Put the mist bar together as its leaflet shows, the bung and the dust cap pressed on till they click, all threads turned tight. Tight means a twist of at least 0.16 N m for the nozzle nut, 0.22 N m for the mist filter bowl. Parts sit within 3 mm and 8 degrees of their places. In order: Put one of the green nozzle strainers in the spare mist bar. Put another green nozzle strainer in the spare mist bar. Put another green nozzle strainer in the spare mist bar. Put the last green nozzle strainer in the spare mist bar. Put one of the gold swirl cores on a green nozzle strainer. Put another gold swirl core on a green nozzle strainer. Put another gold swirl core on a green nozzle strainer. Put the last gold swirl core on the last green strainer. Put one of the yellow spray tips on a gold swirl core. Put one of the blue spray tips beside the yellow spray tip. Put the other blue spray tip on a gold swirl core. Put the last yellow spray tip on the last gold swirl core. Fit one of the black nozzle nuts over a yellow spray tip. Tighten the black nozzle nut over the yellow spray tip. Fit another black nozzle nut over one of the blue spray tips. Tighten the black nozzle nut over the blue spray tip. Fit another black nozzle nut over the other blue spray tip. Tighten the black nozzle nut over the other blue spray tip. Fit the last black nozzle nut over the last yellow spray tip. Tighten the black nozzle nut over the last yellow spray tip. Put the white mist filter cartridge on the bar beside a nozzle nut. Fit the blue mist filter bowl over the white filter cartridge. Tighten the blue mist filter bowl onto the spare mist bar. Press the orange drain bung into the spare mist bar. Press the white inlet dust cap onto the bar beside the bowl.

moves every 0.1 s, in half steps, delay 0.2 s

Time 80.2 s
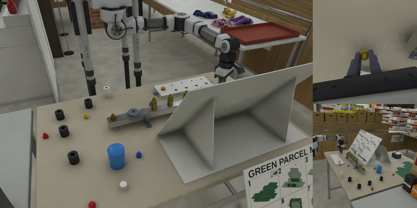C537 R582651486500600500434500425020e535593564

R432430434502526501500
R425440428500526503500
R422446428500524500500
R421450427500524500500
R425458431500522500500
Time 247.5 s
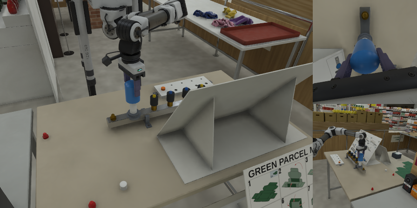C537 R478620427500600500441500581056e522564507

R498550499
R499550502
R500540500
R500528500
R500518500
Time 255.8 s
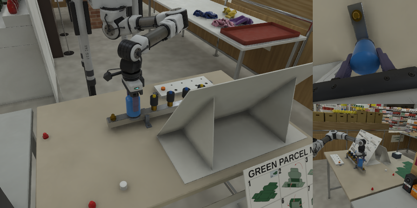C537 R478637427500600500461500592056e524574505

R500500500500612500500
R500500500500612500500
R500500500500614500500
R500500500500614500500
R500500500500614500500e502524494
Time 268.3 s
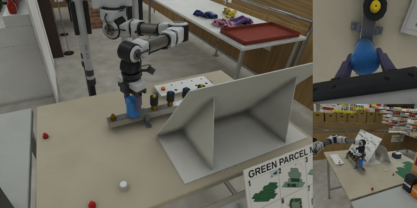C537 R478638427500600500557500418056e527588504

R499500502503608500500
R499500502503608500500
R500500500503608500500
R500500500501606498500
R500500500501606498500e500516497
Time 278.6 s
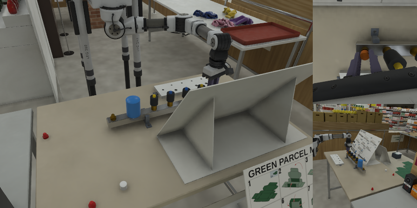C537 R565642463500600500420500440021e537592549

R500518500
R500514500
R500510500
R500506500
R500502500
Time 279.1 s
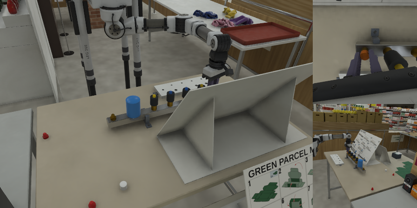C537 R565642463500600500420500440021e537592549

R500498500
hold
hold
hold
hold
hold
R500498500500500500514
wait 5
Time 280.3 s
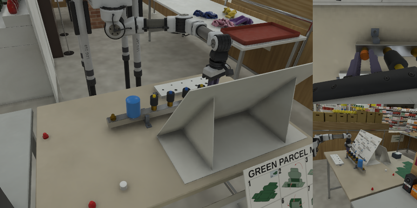C537 R565642463500600500420500440033e537592549

R500496500
R500486500e499498502
R500466500e498488499
R500442500e498478496
R500422500
R500416500
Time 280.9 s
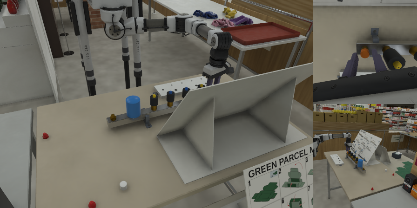C537 R565636463500600500420500440035e537589549

R500420500
R500432500
R500450500
R500468500e494474498
R500482500e496478499
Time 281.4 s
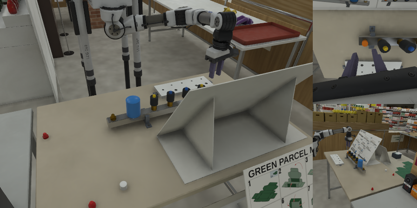C537 R565619463500600500420500441035e536580546

hold
hold
hold
hold
B501500500
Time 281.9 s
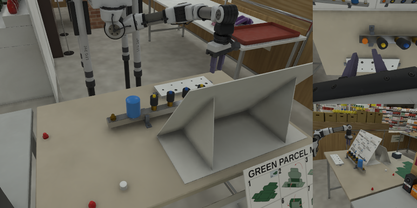C537 R565615463500600500420500441035e535577546

B509497500
B522493499
B538487498
B549484496
B554482496
B551483497
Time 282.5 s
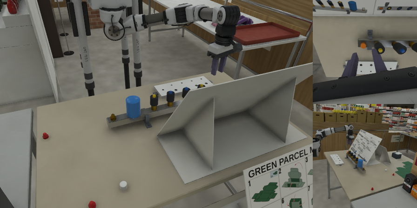C537 R565615452500600500419500441035e536577532

B542486498
B527492499
hold
hold
hold
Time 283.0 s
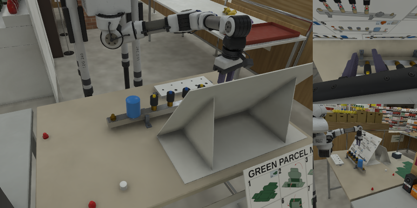C537 R566616428500600501419500442035e537577512

hold
hold
hold
hold
R485502495500500500504
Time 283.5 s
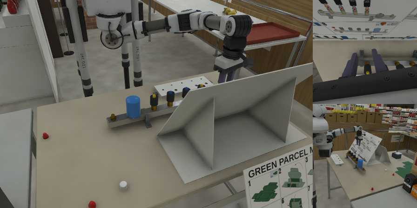C537 R566615429500600500419500442035e537577513

R468508491500502500500
R436514485500504500500
R413520481500504500500
R395524476500504500500
R389524473499506502500
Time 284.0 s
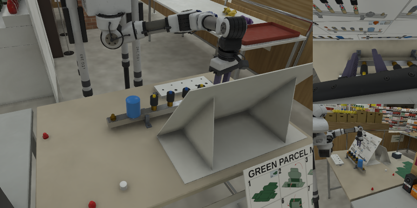C537 R557617427500600500418500443039e537578514

R387524472499506502500
R387524472500506500500
R387526472500506500500
R387526472499506502500
R387524472499506502500
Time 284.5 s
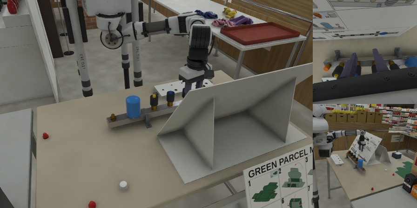C537 R527624420501600500415501447039e538580509

R388524470502506501500
R391526465502506501500
R393528456499506502500
R401528444499506502500
R408530432500506500500
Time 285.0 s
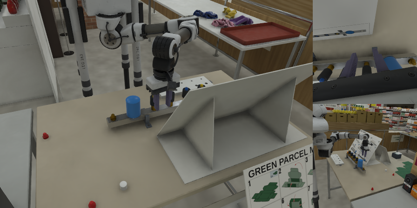C537 R499631412500600500413500451039e536581494

R420530418500506500500
R432530410499506502500
R451528400499506502500
R466528392
R480526385498506499500
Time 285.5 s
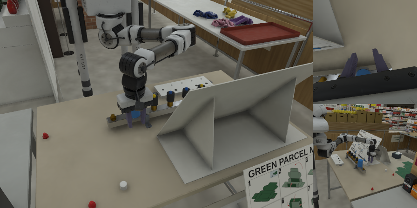C537 R481637394500600500410500456039e527584469

R488526385498506499500
R494524384498506499500
R497524387497506500500
R496526400
R499530421498504499500
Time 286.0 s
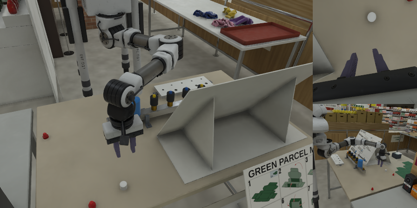C537 R476644363500600501408500460039e510588447

R500528450
R501522474
R503514490
hold
R503500500
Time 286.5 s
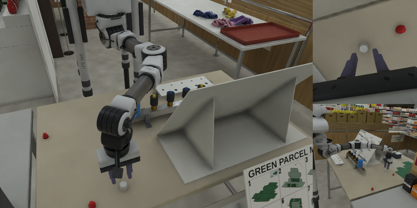C537 R475651351500600500408500462039e499592439

hold
hold
hold
R503510500
R503520500
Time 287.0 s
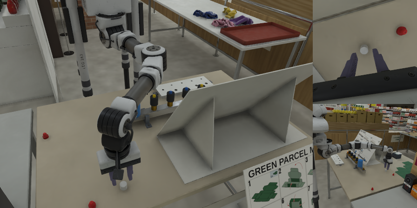C537 R475651351500600500408500462039e499592439

R503532500
R501534498
R500530500
R500520500
hold
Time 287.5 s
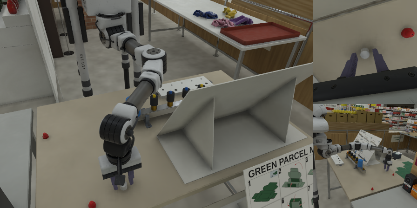C537 R476657351500600500408500462039e500595439

R500502500
hold
R500500500500500500472
hold
hold
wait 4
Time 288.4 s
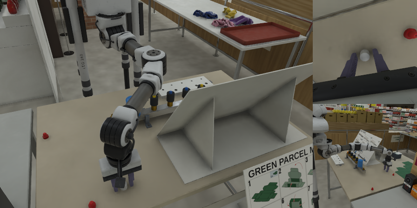C537 R476659351500600500408500462039e500596439

hold
hold
hold
R500492500
R500480500
R498458511
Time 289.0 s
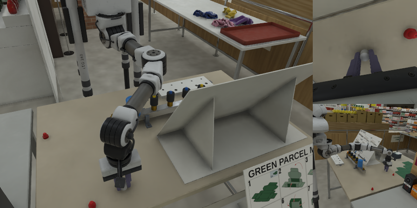C537 R476658351500600500408500462021e500596439

R493438533
R486434559
R478446584
R474464601502500501500
R470476609
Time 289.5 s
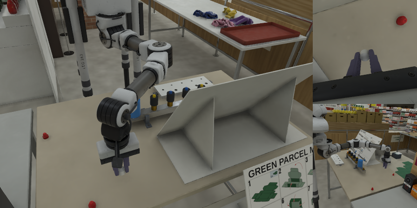C537 R473644364501600499408500462021e508588446

R470482612
R470482612
R470482612
R470482612
R470482609
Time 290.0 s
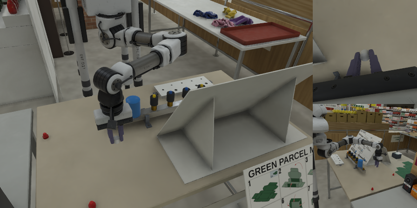C537 R466640389501600499408500462021e521583461

R470484609
R472488600e526498546
R477496588
R484504562
R490514536502500501500
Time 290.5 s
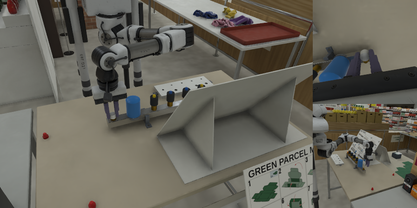C537 R460636414501600499408500462021e528581474

R494514516
hold
R500502500
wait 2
R500504500
R503508500
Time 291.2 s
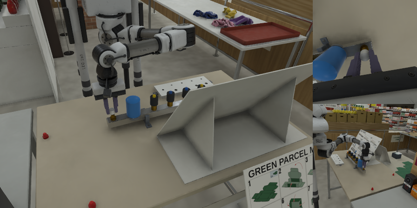C537 R458639419500600500408500462021e530582476

R503512500
R503512500
R500512500
R500512500
R500512500
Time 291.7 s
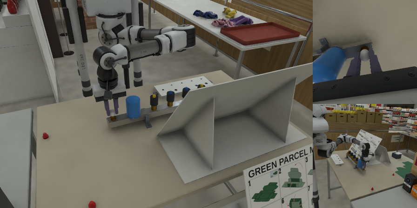C537 R459641419500600500408500462021e530583476

R501512498
R500512500
R500512500
R500512500
R500516500
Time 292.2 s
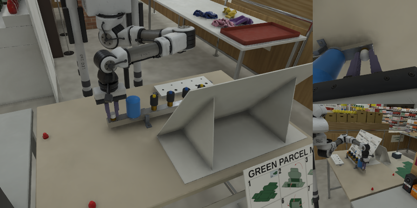C537 R459644419500600500408500462021e530584476

R501516498
R501514498
R501510498
R501506498
R501502498
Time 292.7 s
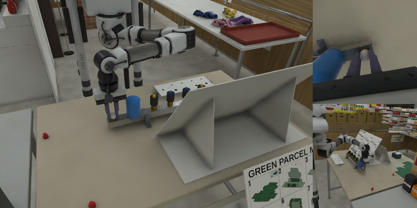C537 R459644419500600500408500462021e530585476

R501500498
R501498498
hold
hold
R501498498500500500513
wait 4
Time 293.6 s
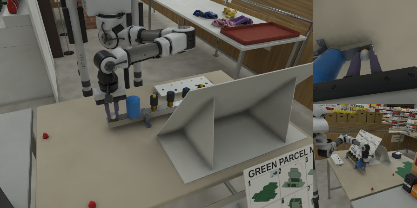C537 R459644419500600500408500462034e530584476

hold
R500492500
R500480500
R500458500
R500432500
R496410507
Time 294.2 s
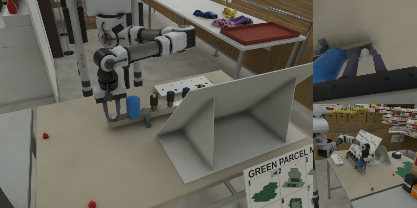C537 R459638419500600500408500462034e530582476

R489404525
R480416548500500500540
R469442573500500500540
R464466585500500500540
R468482581500500500540
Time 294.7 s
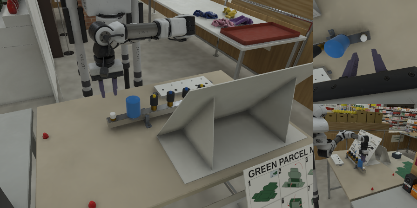C537 R455619428500600500408500462034e529572480

R475490563502500501534
R482496543
R489498525
hold
hold
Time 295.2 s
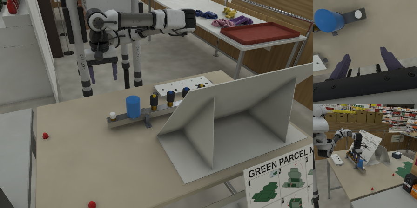C537 R450616442500600500408500462081e530569484

hold
hold
hold
hold
hold
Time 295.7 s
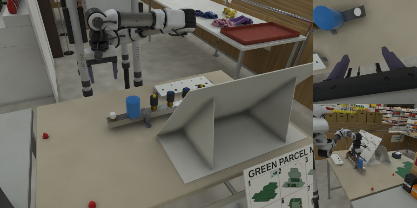C537 R449616442500600500408500462081e530569484

hold
hold
hold
hold
hold
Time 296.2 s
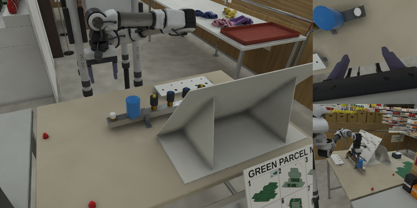C537 R449616442500600500408500462081e530569484

done
